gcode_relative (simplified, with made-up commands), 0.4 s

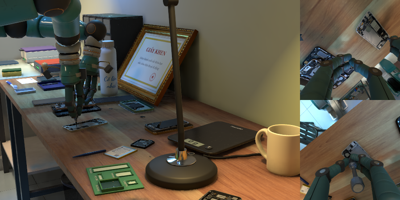R 493 -81 56, 1 -1 -100, 52 86 0, 3, tips 0 -9 145, 12 9 146, -12 13 145. L 562 49 57, -29 -12 -95, -70 -65 29, 0, tips 0 6 145, 12 -4 146, -12 -3 146. Base. Camera 172 -1256 391, 43 87 -25, 90 -45 -2

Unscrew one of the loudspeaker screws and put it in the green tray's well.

T1 G91 G1 X1.4 Y-3.2 Z0.0 A0.1 B0.4 C43.9 S0.0
